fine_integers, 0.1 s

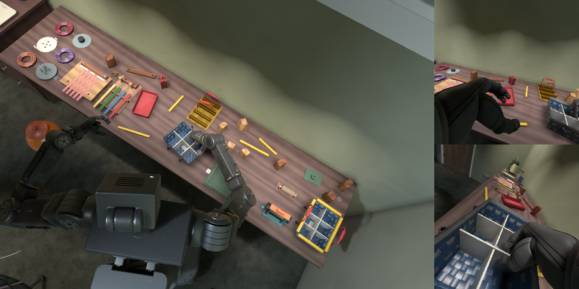R 511 -65 62, -14 16 -98, 67 74 3, 2, tips 12 28 105, 19 41 105, 5 44 105, -8 35 47, -18 35 43. L 445 307 249, 14 -72 -67, -98 -17 -2, 40, tips 13 -13 104, 20 -66 105, 6 -66 105, -9 -34 56, -18 -33 50. Base. Camera 15 -140 1370, 37 -4 -93, 15 -98 10
51062,-6481,6164,-10507,-27560,-1523,195,1199,2799,10451,1947,4132,10529,495,4377,10532,-802,3518,4712,-1821,3484,4260,44462,30713,24924,18977,-16095,8557,4020,1260,-1330,10443,1958,-6614,10507,565,-6607,10529,-863,-3413,5553,-1824,-3318,4987,0,0,0

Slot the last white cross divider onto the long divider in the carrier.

51005,-6513,7386,-10505,-27551,-1531,1012,1249,2299,10453,1996,5188,10630,494,5030,10534,-805,3475,4854,-1808,3435,4408,49082,28598,21692,19223,-17761,7086,3629,1258,-1665,10394,1966,-6456,10507,565,-6407,10514,-873,-3384,5522,-1754,-3326,4918,-1,1,2
